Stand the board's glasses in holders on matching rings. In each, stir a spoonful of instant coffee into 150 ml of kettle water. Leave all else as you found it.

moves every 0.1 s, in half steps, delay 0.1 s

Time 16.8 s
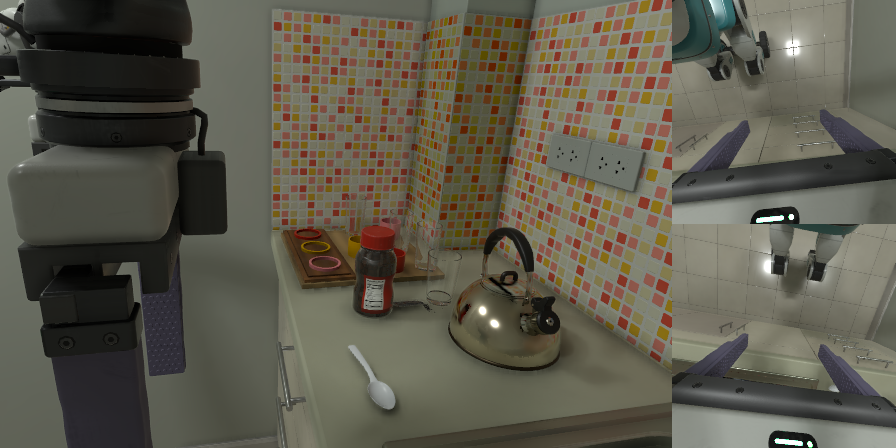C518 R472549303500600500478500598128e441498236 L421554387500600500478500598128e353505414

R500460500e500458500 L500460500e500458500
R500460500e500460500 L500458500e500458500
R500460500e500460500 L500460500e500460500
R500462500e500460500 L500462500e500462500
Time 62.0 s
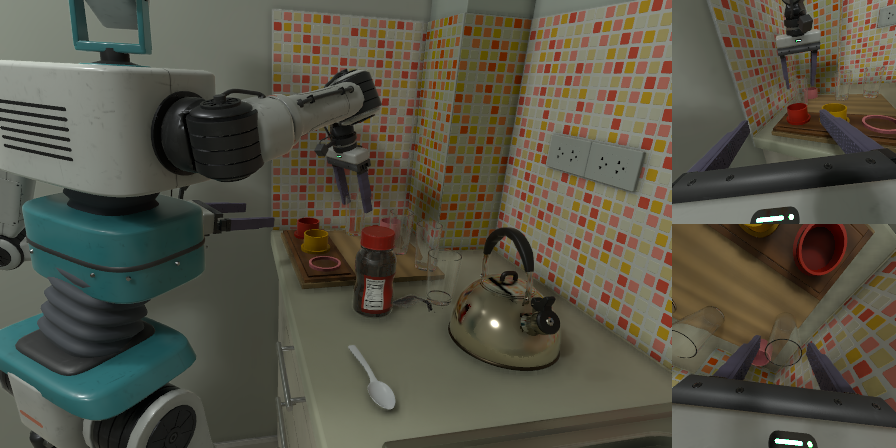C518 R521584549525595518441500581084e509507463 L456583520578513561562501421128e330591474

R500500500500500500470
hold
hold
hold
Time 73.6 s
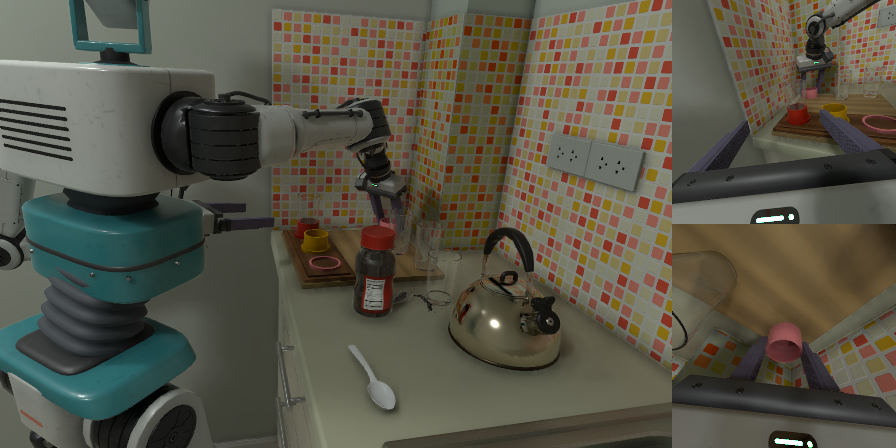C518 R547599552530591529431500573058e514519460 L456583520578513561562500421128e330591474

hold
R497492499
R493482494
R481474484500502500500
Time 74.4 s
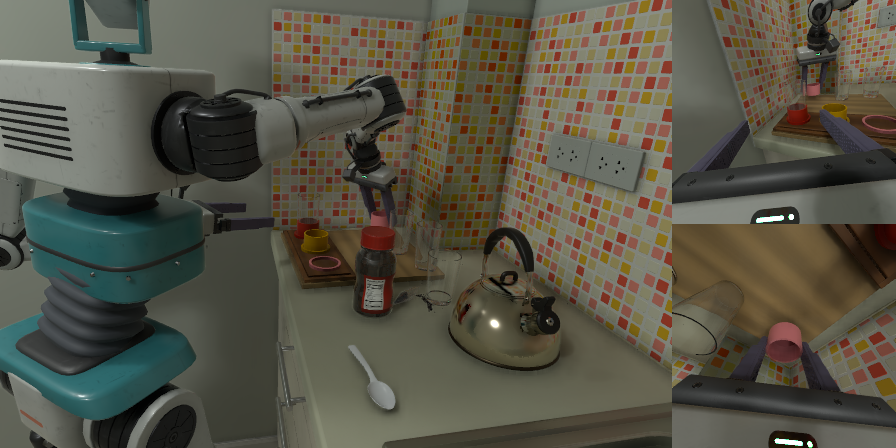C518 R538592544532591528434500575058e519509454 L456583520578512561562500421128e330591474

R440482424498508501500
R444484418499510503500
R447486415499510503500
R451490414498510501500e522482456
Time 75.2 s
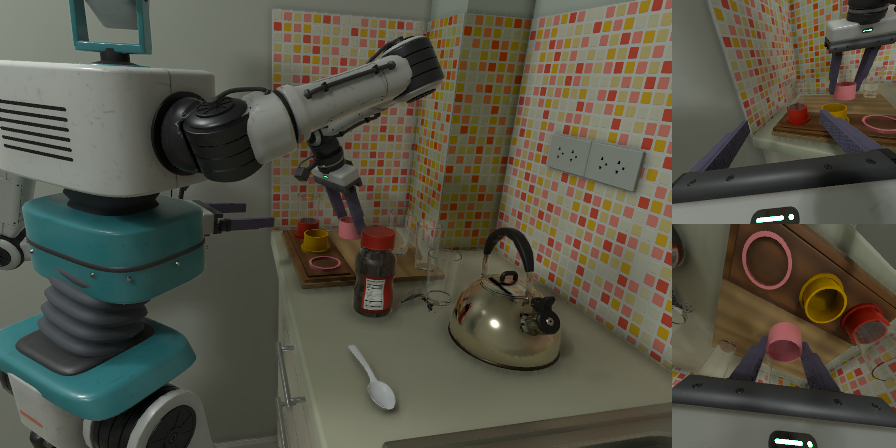C518 R515586507535591524445500583058e528494434 L456583520578512561562501421128e330591474

R449514421500510500500
R451518431498508501500
R458518443498508501500
R469514462e492498514
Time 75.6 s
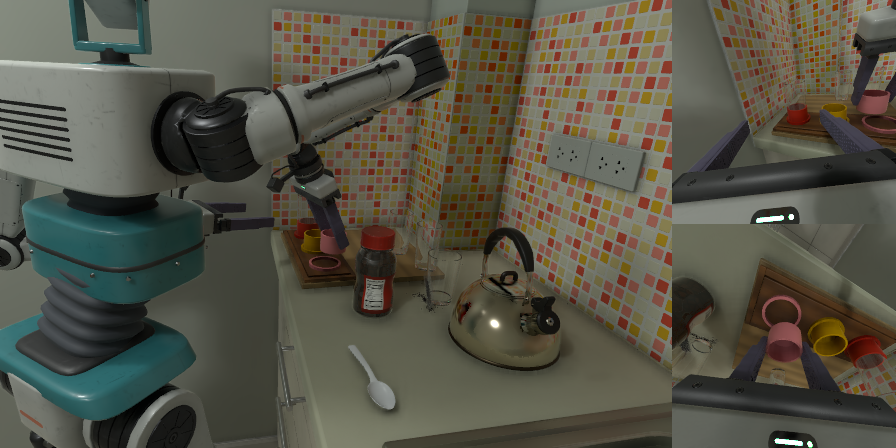C518 R504589490536591521451499587058e530494431 L456583520578512561562501421128e330591474

R481510477498502501500
R490506491
hold
hold
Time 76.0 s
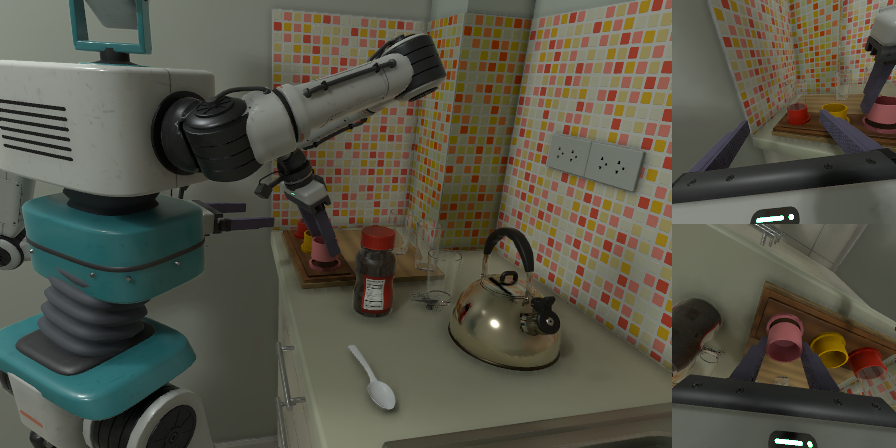C518 R500591486537591520452500588058e529494433 L456583520578513561562501421128e330591474

hold
hold
hold
hold
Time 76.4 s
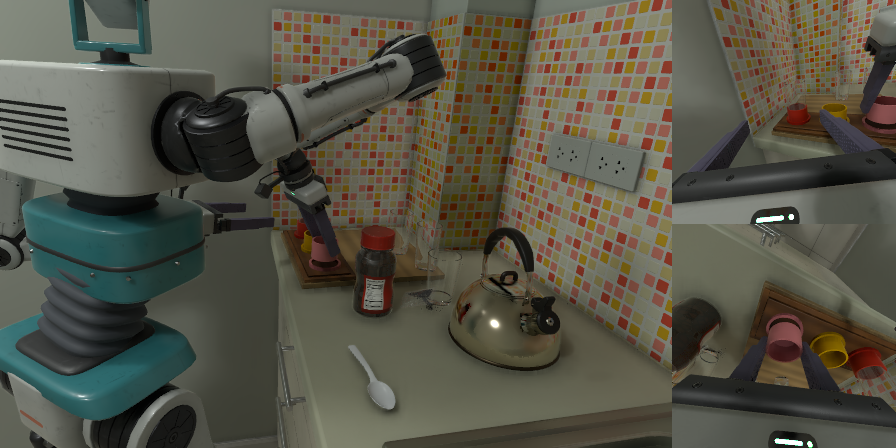C518 R500591486537591520452500588058e529494433 L456583520578513561562500421128e330591474

hold
hold
R500502500
R500506500
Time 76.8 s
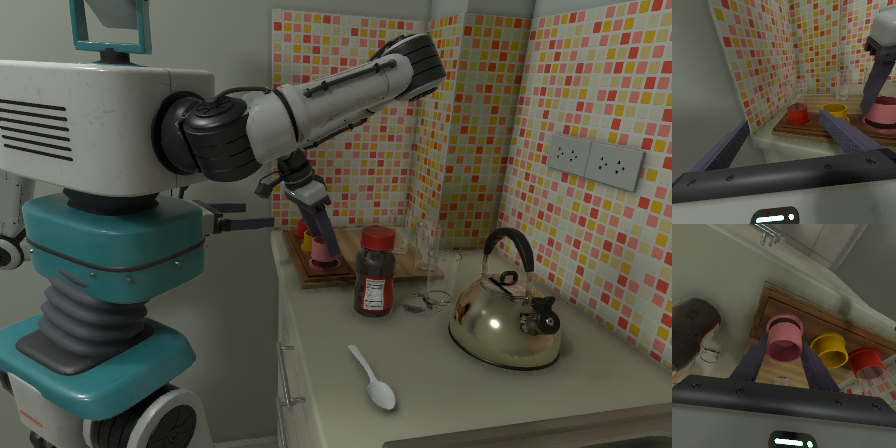C518 R500591486537591520452500588058e529494433 L456583520578513561562500421128e330591474

R500512500
R500516500
R500516500
R500514500
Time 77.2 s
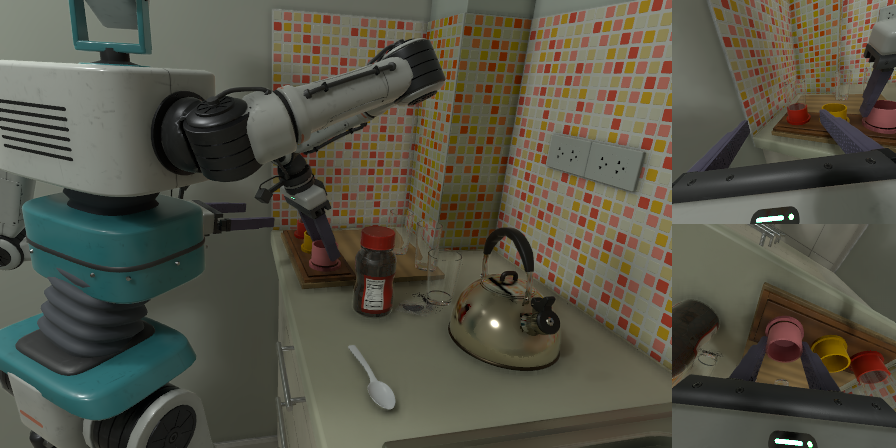C518 R501594486537591520452500588058e529495434 L456583520578513561562500421128e330591474

R500512500
R500508500500500500519
hold
hold
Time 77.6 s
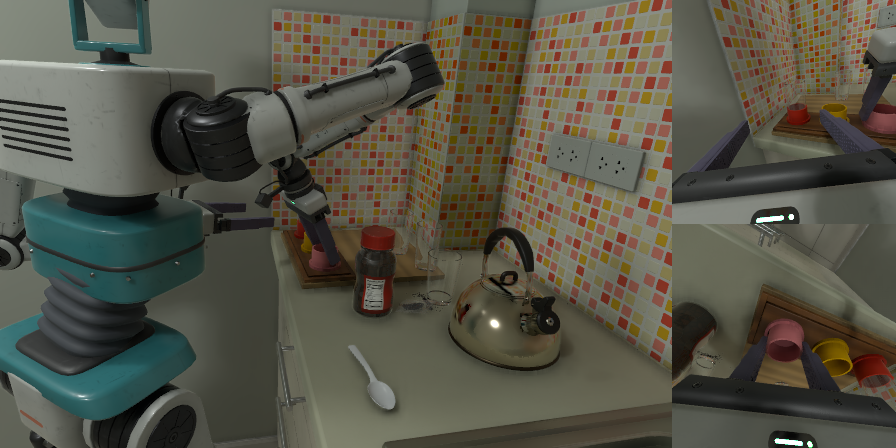C518 R501596486537591520452500588062e529497435 L456583520578512561562501421128e330591474

hold
hold
hold
hold
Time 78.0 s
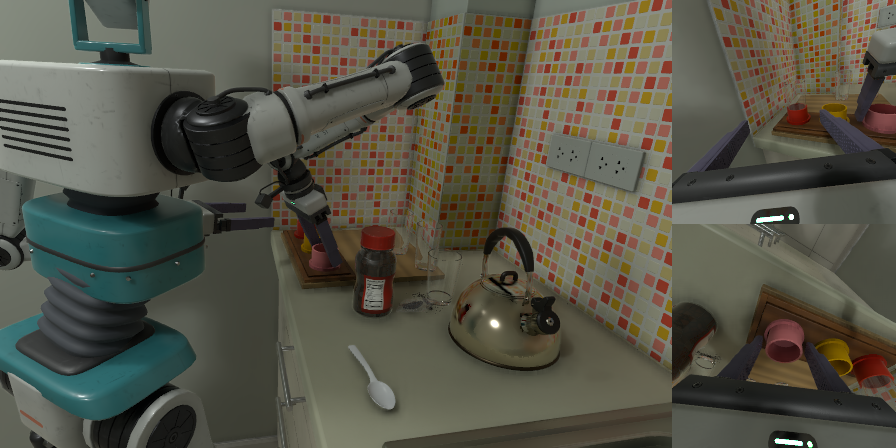C518 R501596486537591520452500588077e529497435 L456583520578513561562501421128e330591474

hold
hold
hold
R500488500
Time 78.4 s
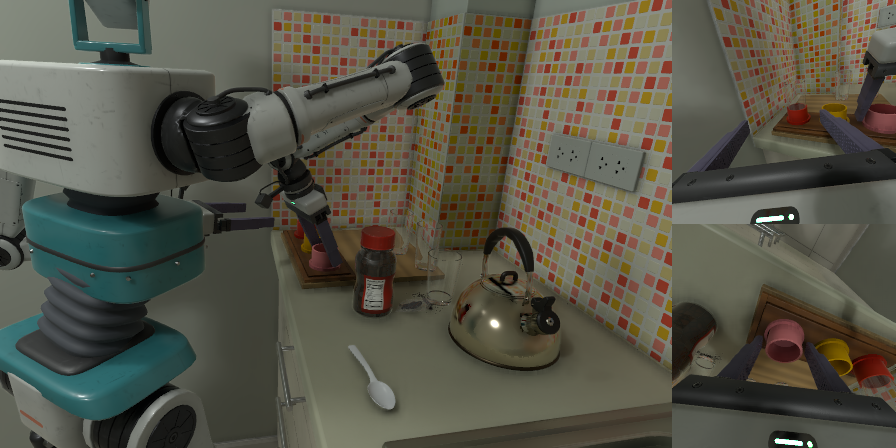C518 R501596486537591520452500588077e529497435 L456583520578513561562500421128e330591474

R503476503500502500506
R514464510500506504500
R529454519501512508500
R546452532501518515500
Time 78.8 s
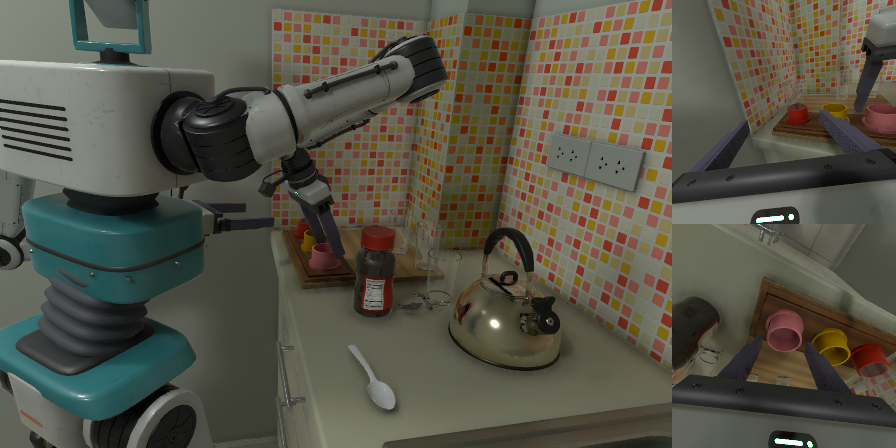C518 R502591487536591519454499589077e529494432 L456583520578512561562500421128e330591474

R558452542501522519500
R569454547499526522500
R572454550497528520500
R572458550497530520500e497500510
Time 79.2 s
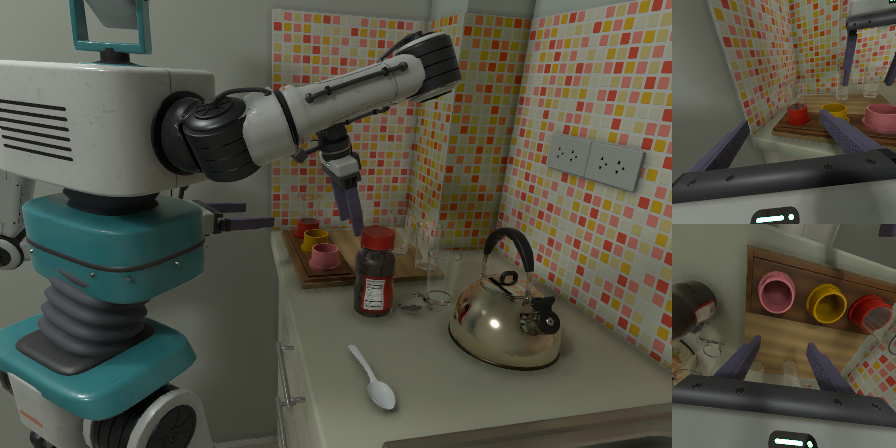C518 R516579497524596513473494596083e532493424 L456583520578512561562501421128e330591474

R575464551497532520500e492502524
R577474552497532520500
R578484554494532519500
R572494550494528517500
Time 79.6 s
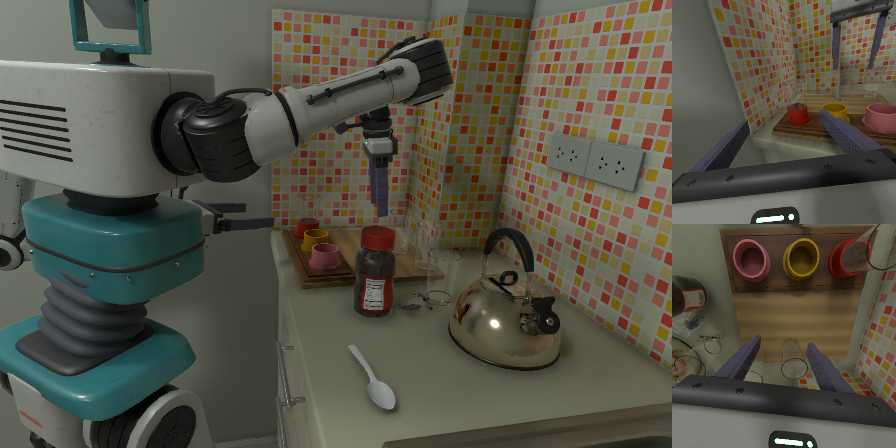C518 R533572508510599505497495600083e531495429 L456583520578513561562501421128e330591474

R561504543496524512500
R545508530496518508500
R529508519497512503500
R514504510500506500500
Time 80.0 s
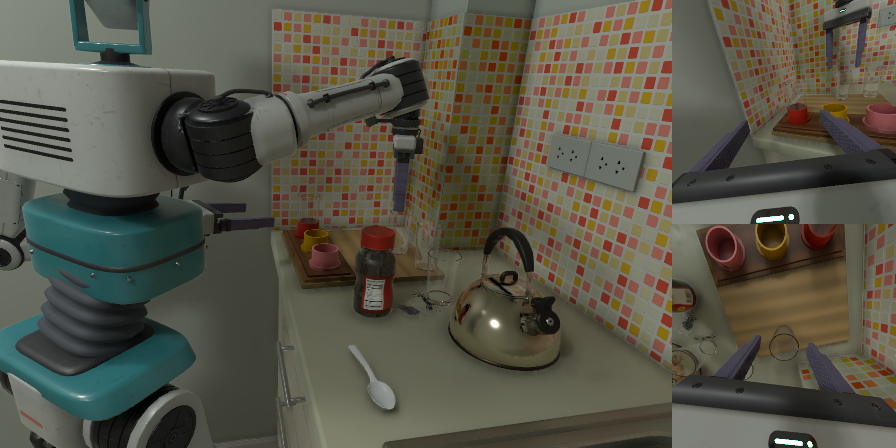C518 R544573517499600500514500599083e526501443 L456583520578513562562501422128e331591474

hold
hold
R502500499
hold
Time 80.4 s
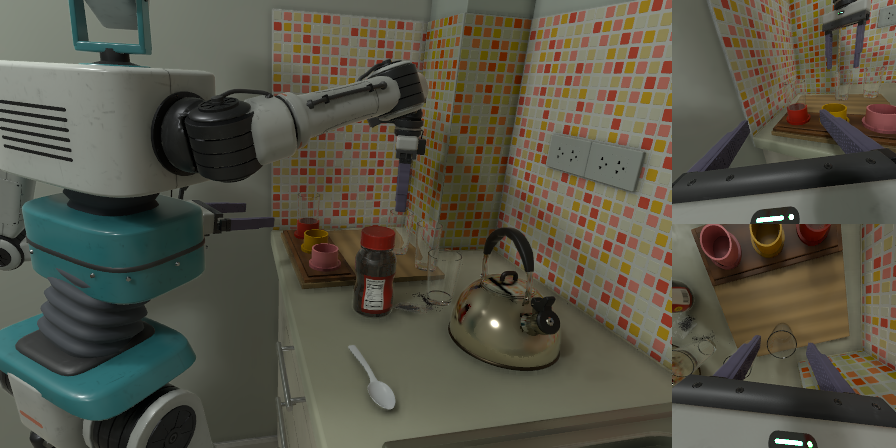C518 R545573517500600500515500599083e525503445 L456583520578513561562500421128e331591474

hold
hold
hold
hold
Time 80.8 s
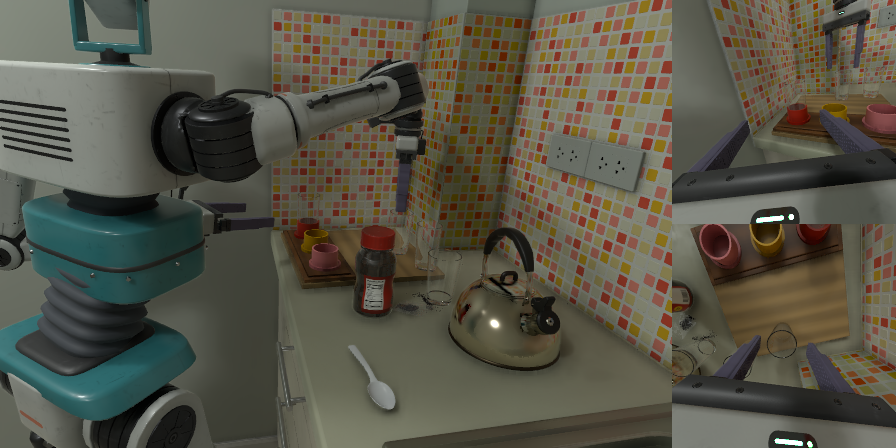C518 R545573517500600500515500599083e525503445 L456583520578513561562500421128e330591474

R502506499
R504514499
R503526497
R503534497
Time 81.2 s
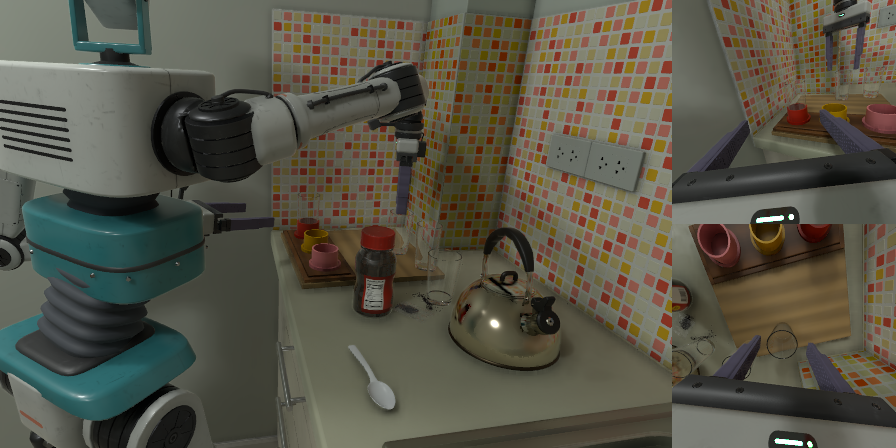C518 R546575517500600500515500599083e525503445 L456583520578513561562500421128e330591474

R506536498
R506534498
R502526499
R499518498
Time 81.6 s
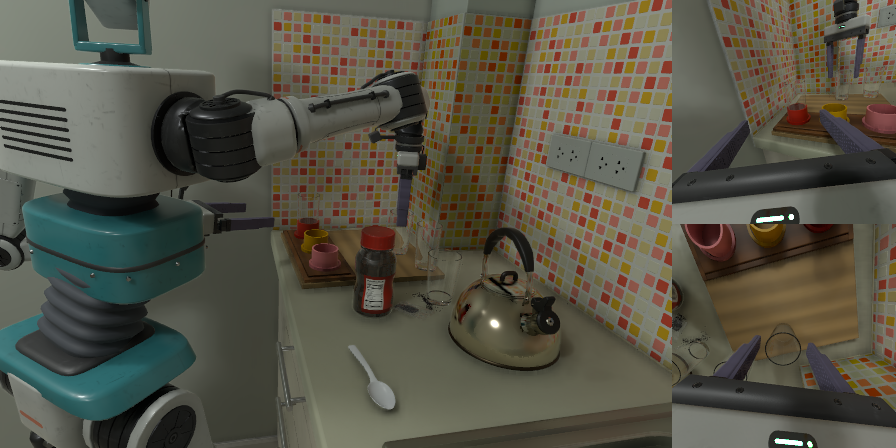C518 R547583517500600500515500599083e526507445 L456583520578513561562501421128e330591474

R500508500
hold
hold
R500500500500500500470
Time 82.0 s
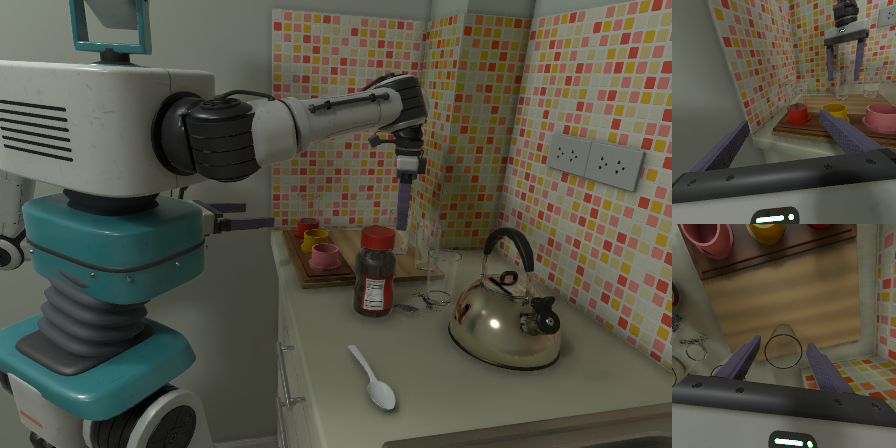C518 R546584517500600500515500599083e526508445 L456583520578513561562501421128e330591474

hold
hold
hold
hold
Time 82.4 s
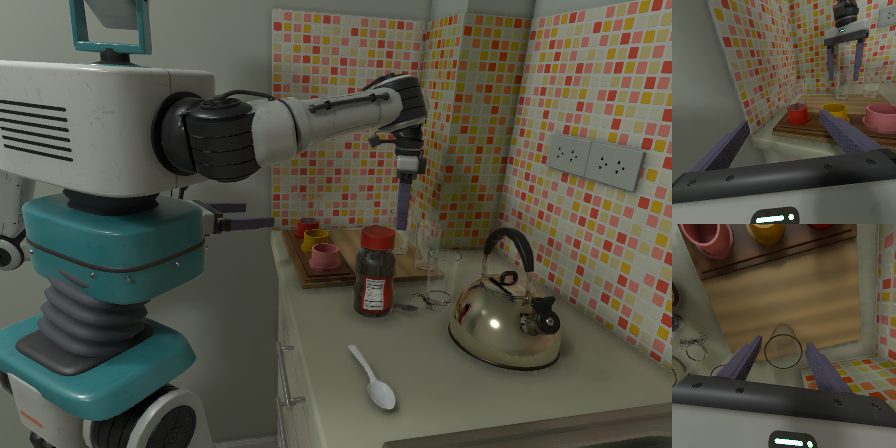C518 R546584517500600500515500599069e526508445 L456583520578513561562501421128e330591474

hold
hold
hold
R500500500500500500495
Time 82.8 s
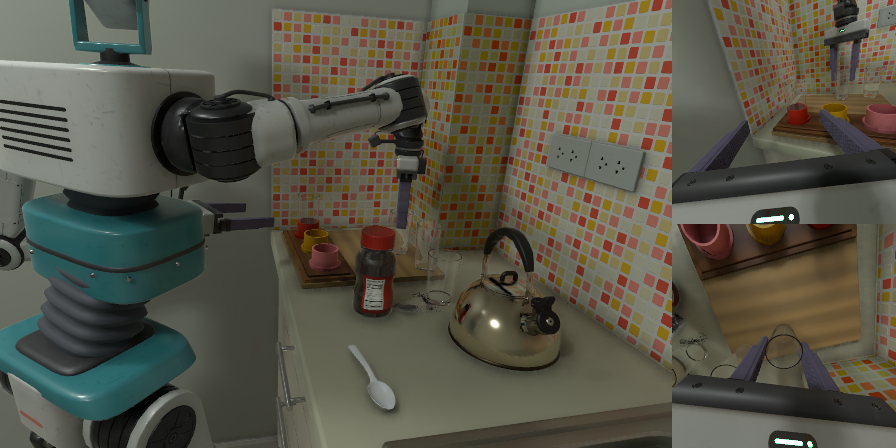C518 R546584517500600500515500599057e526508445 L456583520578513561562500421128e330591474

R498496501
R497488499
R489476500
R475464496
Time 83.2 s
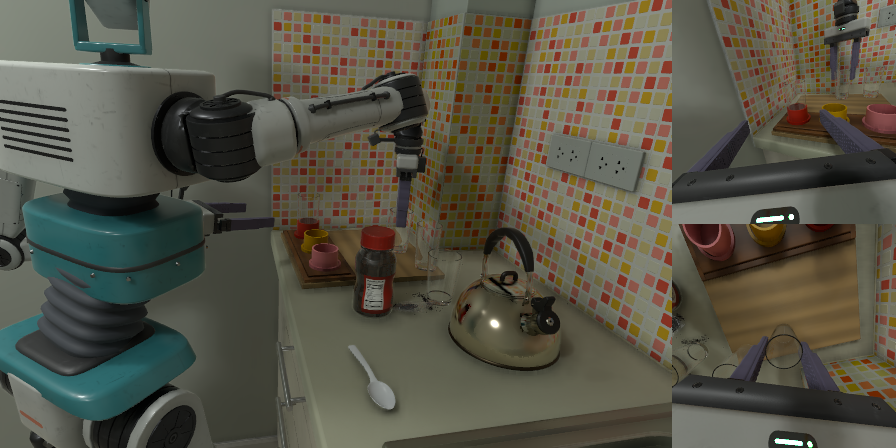C518 R546583516500600500515500599057e526507444 L456583520578513561562500421128e330591474

R457456495
R440452493e500458483
R426456491
R417464488
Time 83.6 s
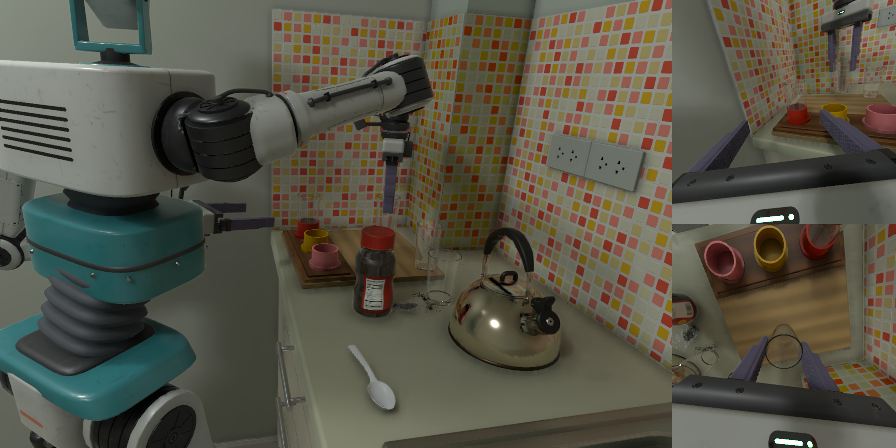C518 R537575515500600500515500599057e527500441 L456583520578512561562501421128e330591474

R410470489
R408476489
R408484489
R408492487
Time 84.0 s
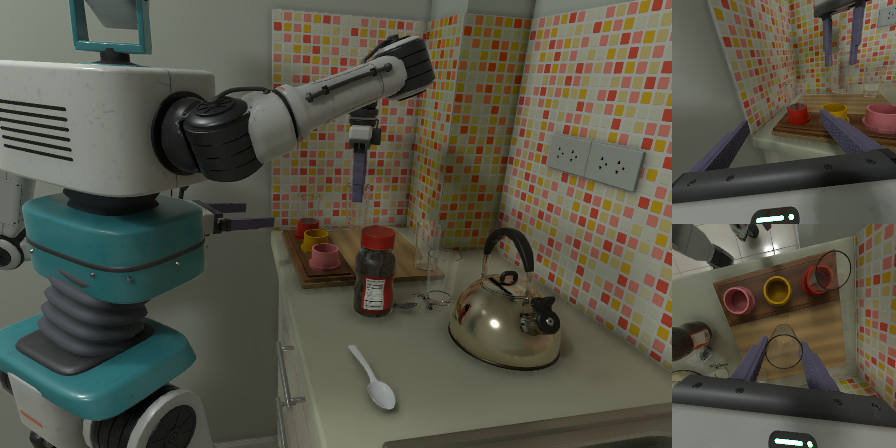C518 R515567512501600500515500599057e526494438 L456583520578512561562501421128e330591474

R413496490e486480507
R426502489e485482510
R443504491
R462504495
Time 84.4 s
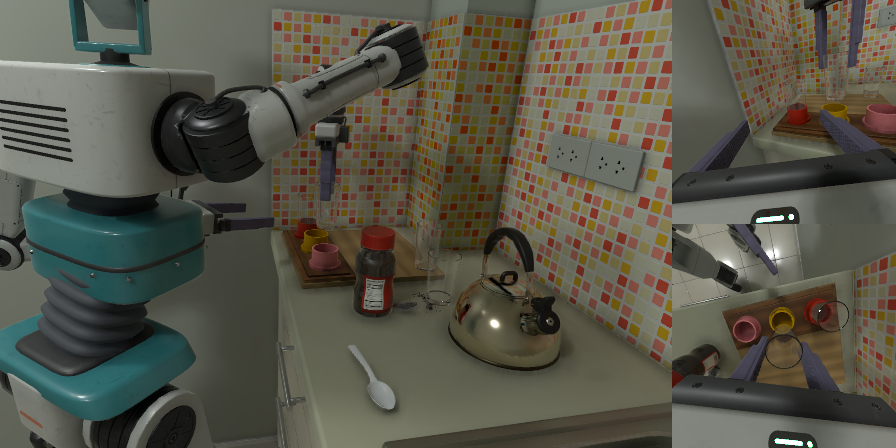C518 R497567510501600500515500599057e523489440 L456583520578512561562500421128e330591474

R478502498
hold
hold
hold
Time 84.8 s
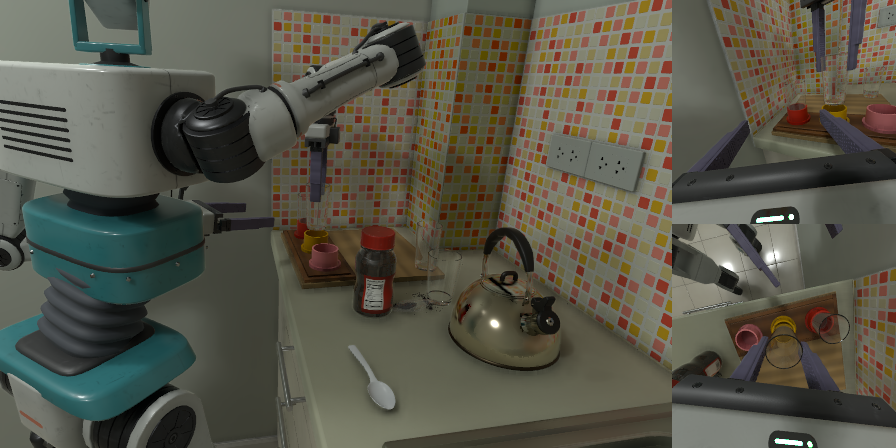C518 R493568509500600500515500599057e522489441 L456583520578513561562500421128e331591474

hold
hold
hold
hold
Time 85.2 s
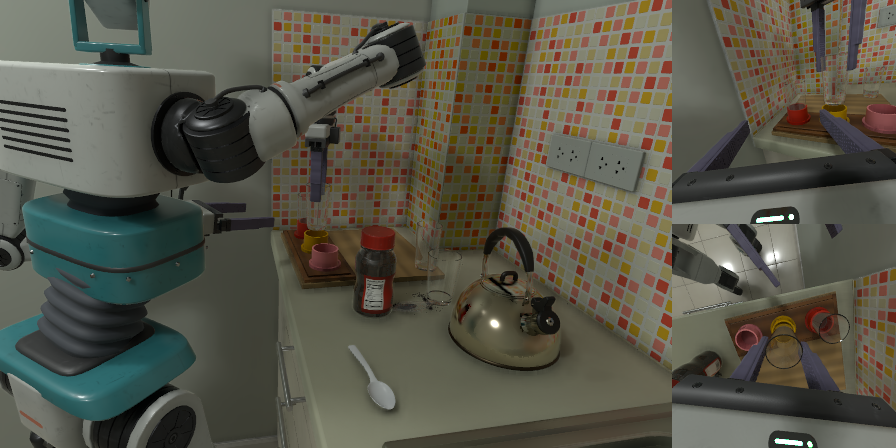C518 R493568509500600500515500599057e522489441 L456583520578513561562500421128e330591474

R500502500
R500506500
R500516500
R497524499
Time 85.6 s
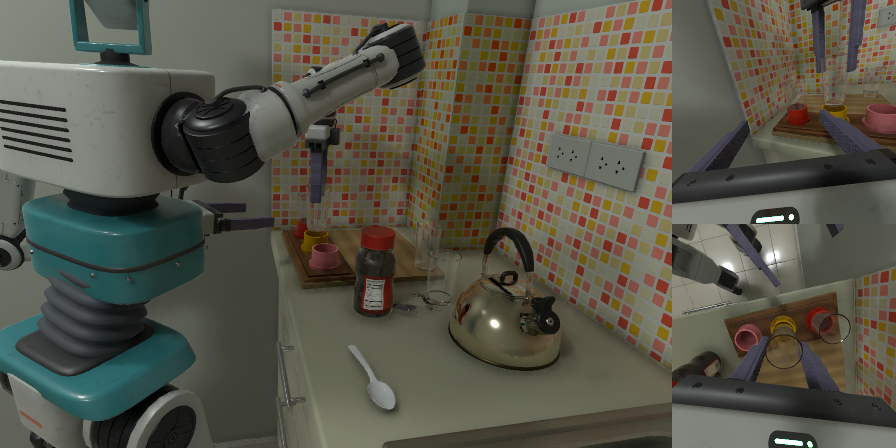C518 R493569509500600500515500599057e522489441 L456583520578513561562501421128e330591474

R497530499
R500534500
R500534500
R499530498
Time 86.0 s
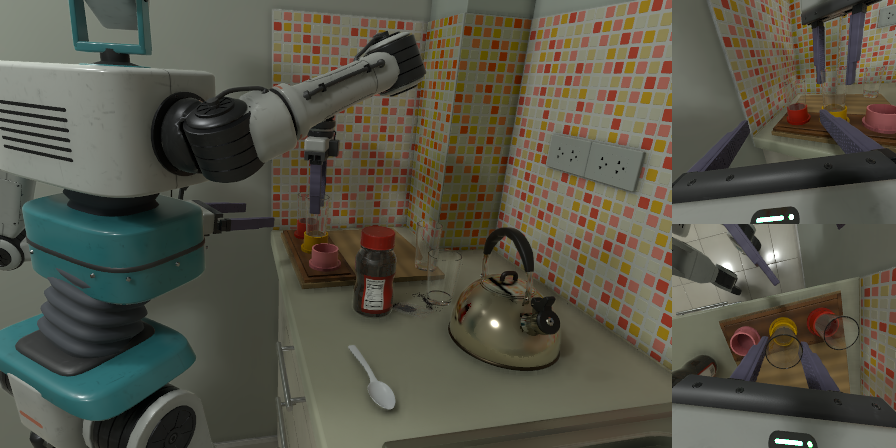C518 R493576509500600500515500599057e523492442 L456583520578513561562500421128e330591474

R500520500
R500512500500500500521
hold
R500500500
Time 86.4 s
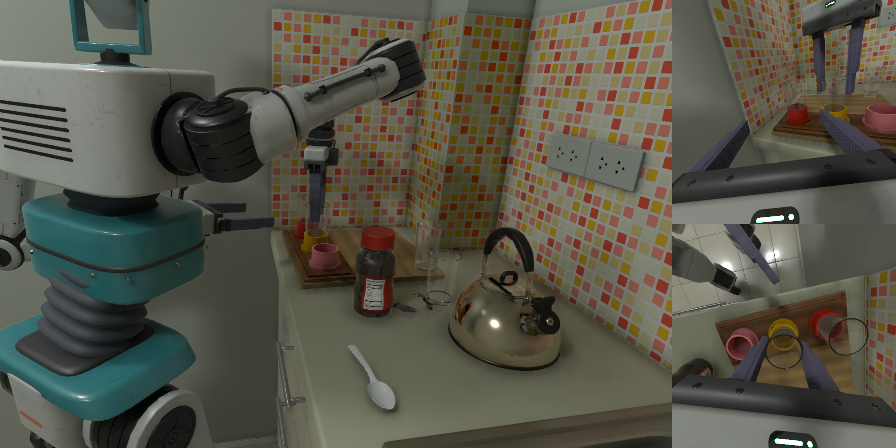C518 R493580509500600500515500599057e523494443 L456583520578513561562501421128e330591474

R500500500
hold
hold
hold
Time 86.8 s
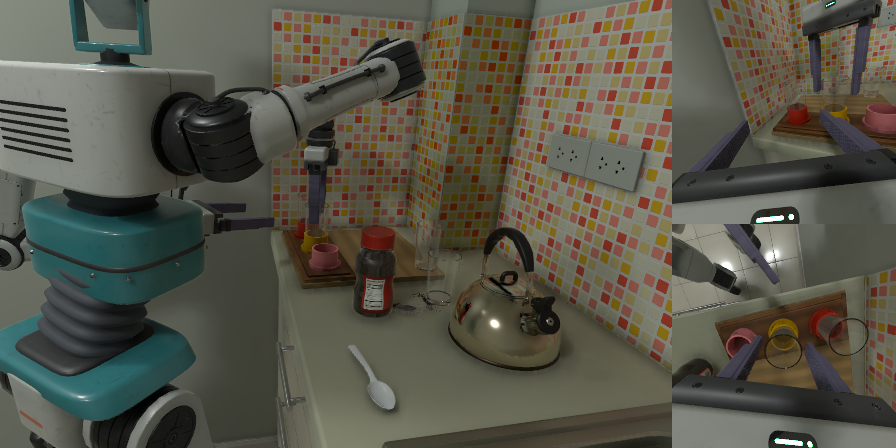C518 R493580509500600500515500599078e523495443 L456583520578513561562501421128e330591474

hold
hold
R500488500
R502476499500500500506
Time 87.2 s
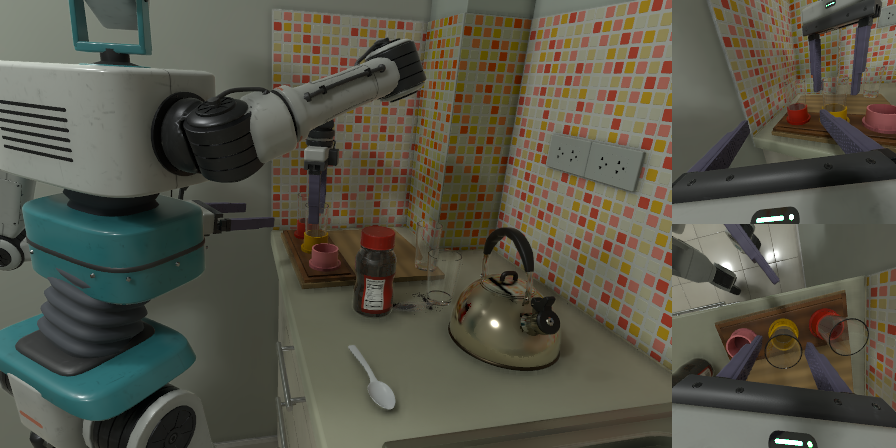C518 R493580509500600500515500599078e523495443 L456583520578513561562500421128e330591474

R514468497
R530466493
R549470488
R567478484e518494463
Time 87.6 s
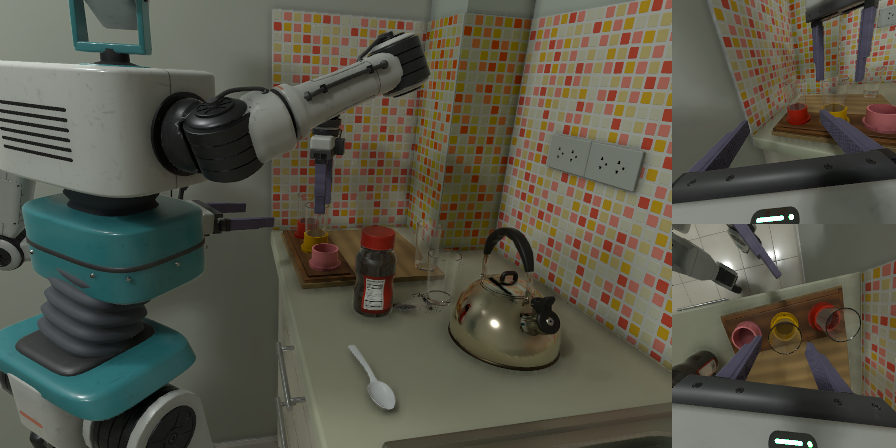C518 R498573508500600500515500599084e524492440 L456583520578512561562500421128e330591474

R584490479e523500457
R595500475e525510459
R597504474
R598506476
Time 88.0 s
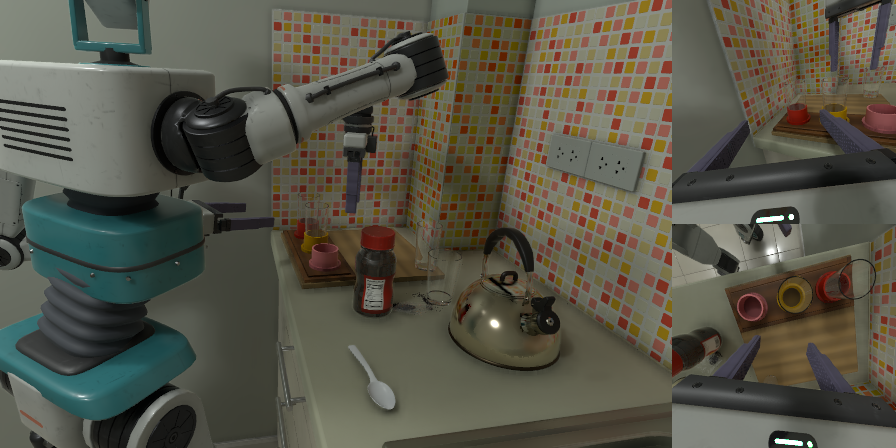C518 R517571504500600500515500599084e529493431 L456583520578513561562501421128e330591474

R598506476
R598506476
R598504476
R596504477e508512486
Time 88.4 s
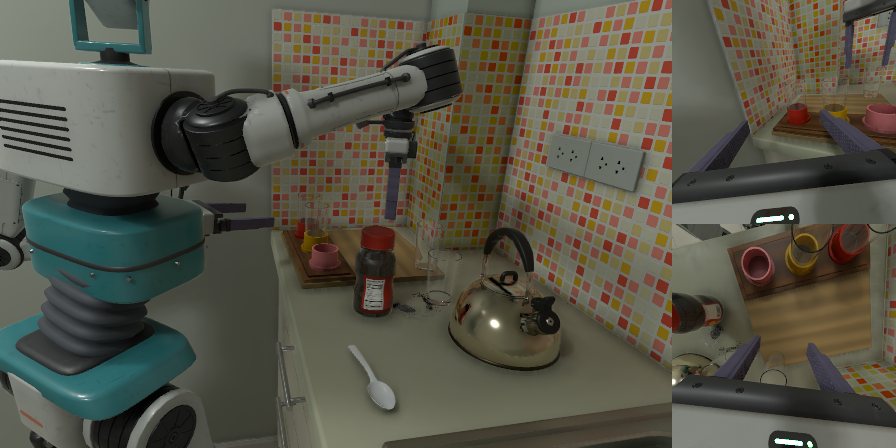C518 R539572498499600500515500599084e534497424 L456583520578513561562501421128e330591474

R584504479e504506492
R570504482
R551502487
R531500493
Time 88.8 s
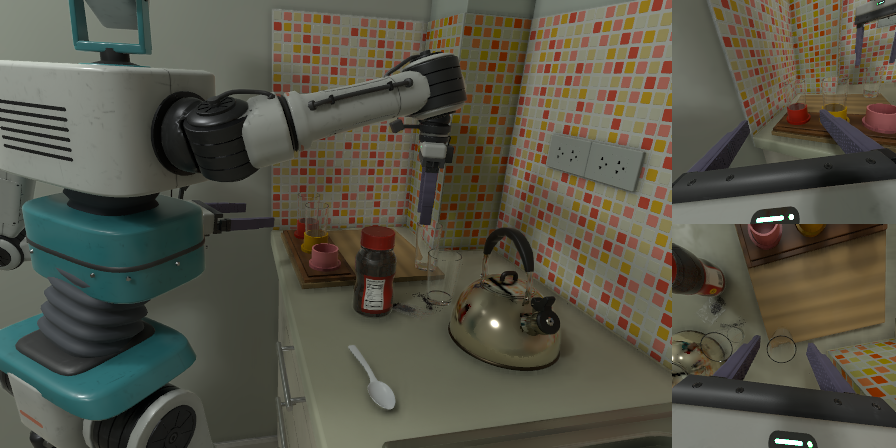C518 R556573494499600500515500599084e535500422 L456583520578513561562501421128e330591474

R514500497
hold
hold
hold
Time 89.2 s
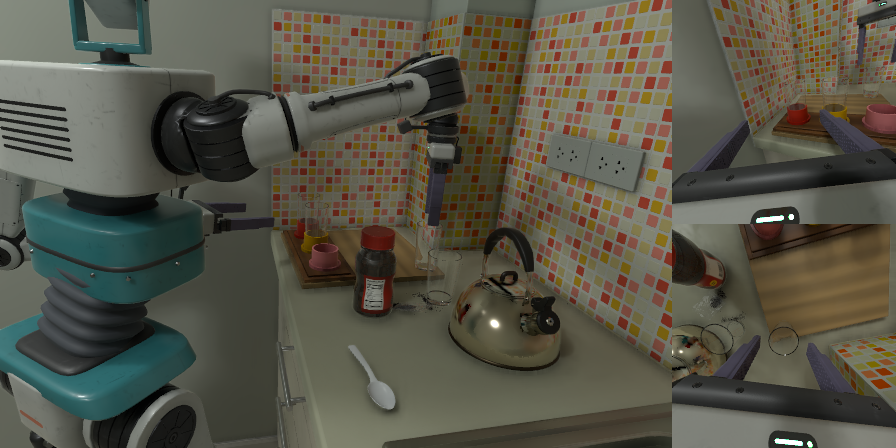C518 R559573493500600500515500599084e535501422 L456583520578513561562500421128e330591474

hold
hold
hold
R500506500
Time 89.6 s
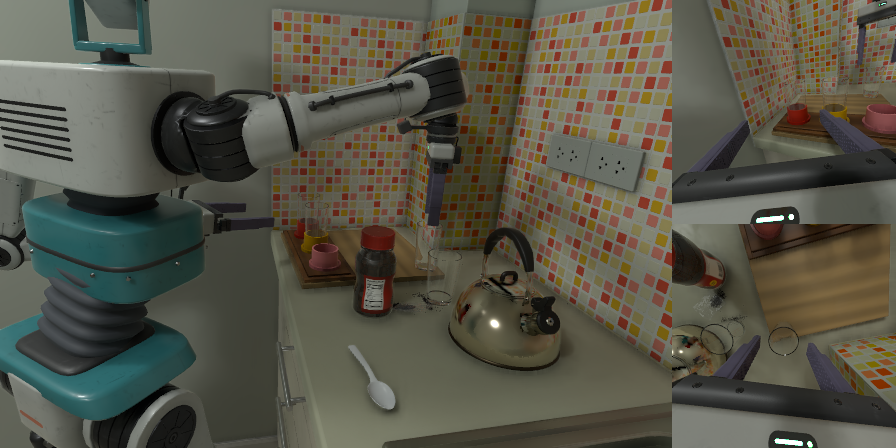C518 R559573493500600500515500599084e535501422 L456583520578513561562500421128e330591474

R500514500
R500526500
R498534501
R498536501
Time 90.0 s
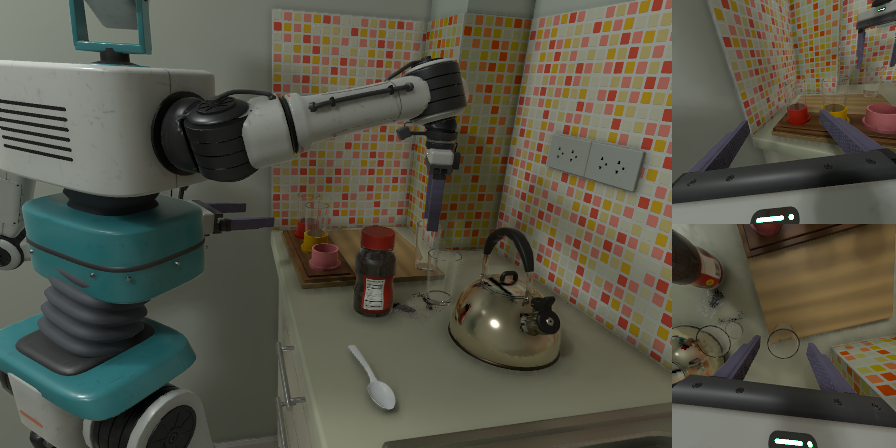C518 R559576493500600500515500599084e535502422 L456583520578513561562500421128e330591474

R499534498
R500524500
R500516500
R500508500
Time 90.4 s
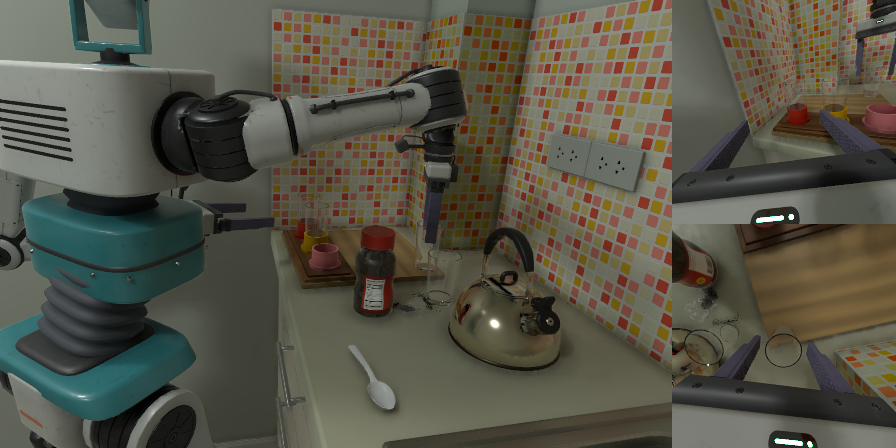C518 R559584493500600500515500599084e536505423 L456583520578513561562500421128e330591474

hold
hold
R500500500500500500470
hold
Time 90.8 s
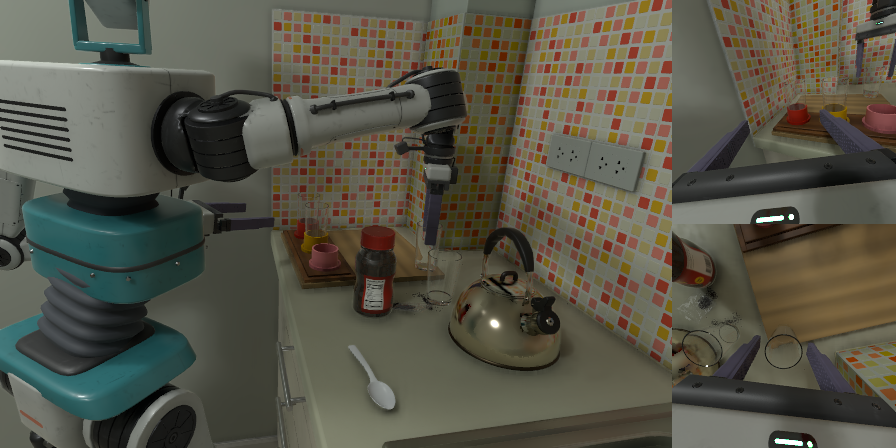C518 R559584493500600500515500599084e536505423 L456583520578513561562501421128e330591474

hold
hold
hold
hold
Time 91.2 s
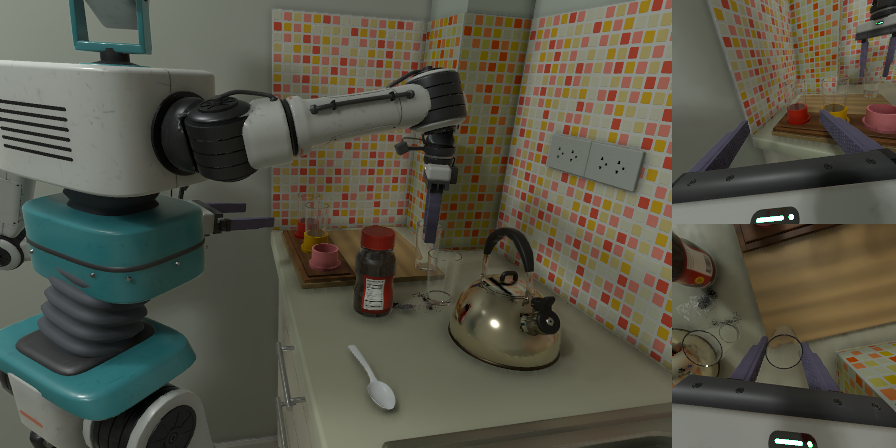C518 R559584493500600500515500599058e536505423 L456583520578513561562501421128e330591474

hold
R500498500500500500494
hold
hold
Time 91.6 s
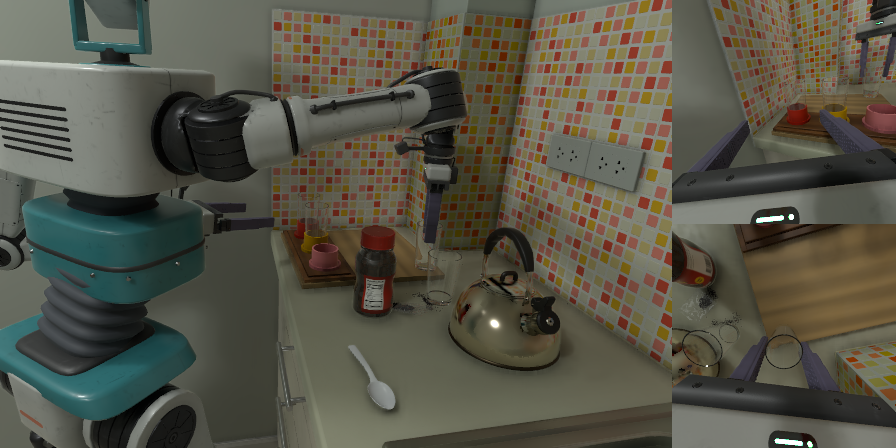C518 R559584493500600500515500599058e536505423 L456583520578513561562501421128e330591474

hold
R500500500
R500498500
R497490499
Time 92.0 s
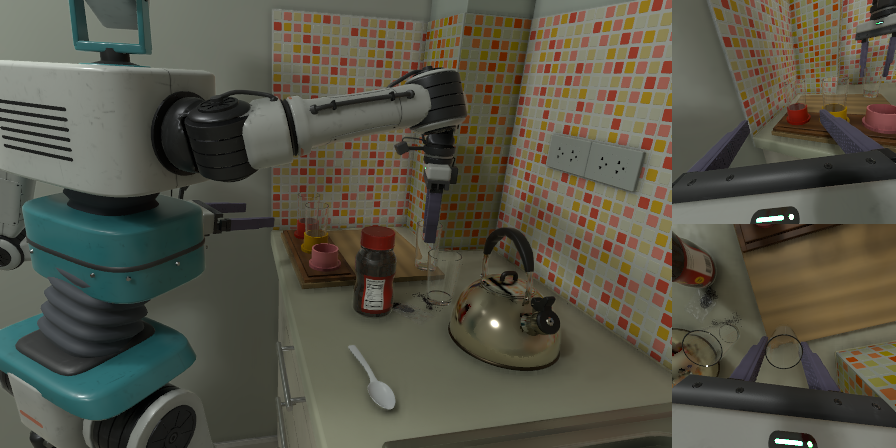C518 R559584493500600500515500599058e536505423 L456583520578513561562501421128e330591474

R493480498
R478468498
R460458496
R438454493
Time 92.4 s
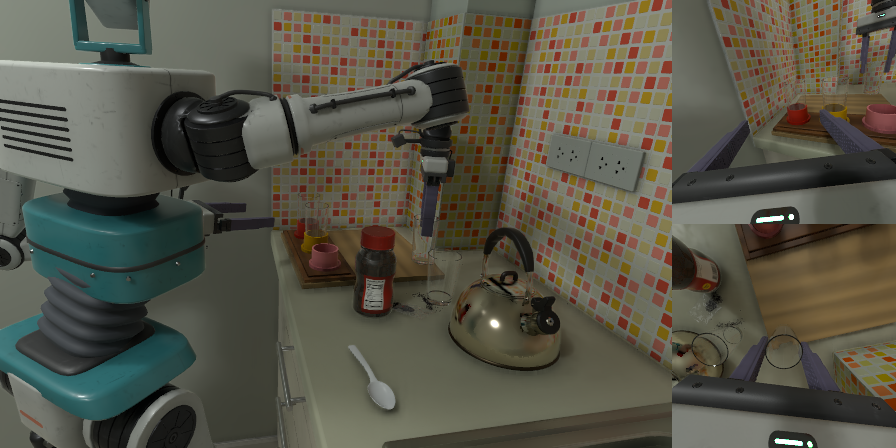C518 R557580493500600500515500599058e536503421 L456583520578513561562501421128e330591474

R421456489e497468475
R410462487e495468476
R403468487
R401476488
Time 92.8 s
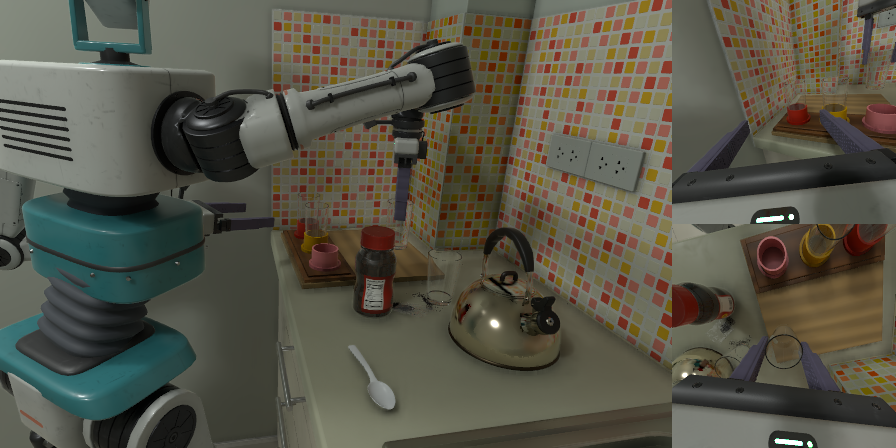C518 R537570490501600500515500599058e536497416 L456583520578513561562501421128e330591474

R401482486
R401488486
R401494488e491480510
R408500489e490480514
